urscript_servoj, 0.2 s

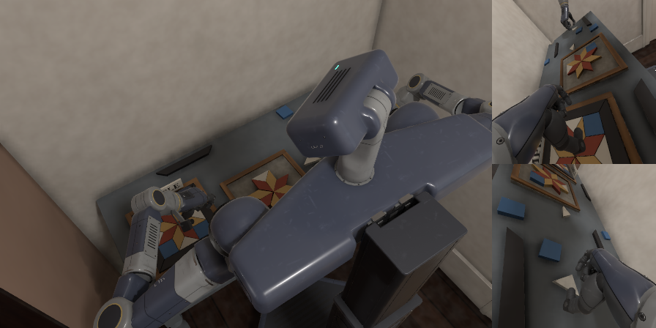R joints 95 77 -111 74 124 -60 -91, 360 -463 23, 0 0 -100, 58 81 0, 23, tips 16 21 107, 17 74 107, 6 44 75, -10 40 66, -21 39 60. L joints 82 71 -102 107 98 -61 -56, 371 223 87, 0 0 -100, -26 97 0, 33, tips 16 -14 108, 16 -80 110, 6 -43 74, -10 -40 66, -22 -39 59. Torso joints 608. Base. Camera -238 335 1133, 54 -25 -81, -52 -85 -8
servoj([1.6577, 1.3464, -1.9420, 1.2908, 2.1587, -1.0518, -1.5815]) # right
rq_move(194) # right
set_thumb([0.016, 0.021, 0.107]) # right
set_index([0.017, 0.074, 0.107]) # right
set_middle([0.006, 0.044, 0.075]) # right
set_ring([-0.010, 0.040, 0.066]) # right
set_little([-0.021, 0.039, 0.060]) # right
servoj([1.4348, 1.2352, -1.7817, 1.8697, 1.7174, -1.0643, -0.9801]) # left
rq_move(167) # left
set_thumb([0.016, -0.014, 0.108]) # left
set_index([0.016, -0.080, 0.110]) # left
set_middle([0.006, -0.043, 0.074]) # left
set_ring([-0.010, -0.040, 0.066]) # left
set_little([-0.022, -0.039, 0.059]) # left
set_torso([0.608])
set_base([0.000, 0.000, 0.0000])

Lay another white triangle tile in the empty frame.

servoj([1.6542, 1.3127, -1.9442, 1.2647, 2.1488, -1.0469, -1.6049]) # right
set_thumb([0.016, 0.020, 0.106]) # right
set_middle([0.006, 0.044, 0.074]) # right
set_little([-0.021, 0.040, 0.059]) # right
set_thumb([0.015, -0.014, 0.108]) # left
set_middle([0.006, -0.044, 0.074]) # left
set_little([-0.021, -0.039, 0.059]) # left
set_base([0.000, 0.000, 0.0001])
